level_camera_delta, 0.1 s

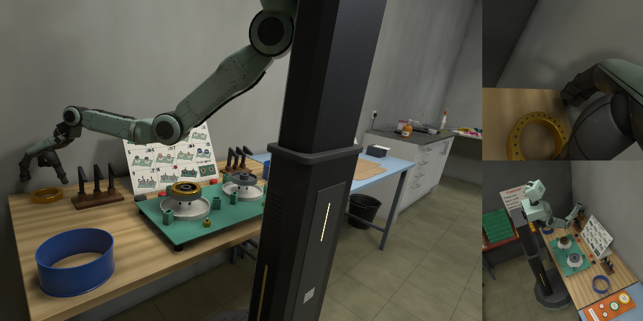R -660 425 911, 0 100 0, -100 0 -3, 114, tips 19 -11 148, 31 123 150, 8 122 150, -13 49 80. Base. Camera 503, 3 30 95, 99 -10 0

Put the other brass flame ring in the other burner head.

R500515500500500500499t500501500i500500500m500500500r500500500 B500500500
